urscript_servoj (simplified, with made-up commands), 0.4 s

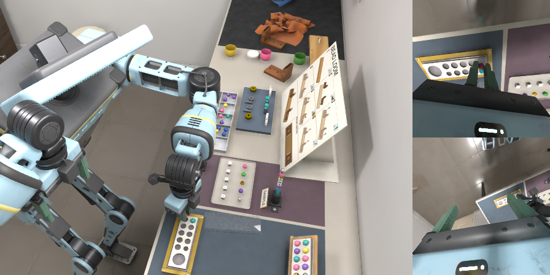R joints 155 52 -72 119 -47 115 -100, 326 -236 336, 0 0 -100, 0 100 0, 110. L joints 121 10 -92 92 90 -88 75, 482 -18 45, 0 0 -100, 12 99 0, 14. Torso joints 352. Base. Camera 790 -550 1031, -28 62 -73, 91 42 0
right: servoj([2.6983, 0.9123, -1.2632, 2.0722, -0.8182, 2.0090, -1.7461])
right: rq_move(0)
left: servoj([2.1095, 0.1774, -1.5981, 1.5971, 1.5698, -1.5442, 1.3039])
left: rq_move(222)
set_torso([0.352])
set_base([0.000, 0.000, 0.0000])

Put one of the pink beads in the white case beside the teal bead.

left: servoj([2.1045, 0.1802, -1.6011, 1.5999, 1.5645, -1.5399, 1.3038])
left: rq_move(232)
set_base([0.000, 0.000, 0.0002])
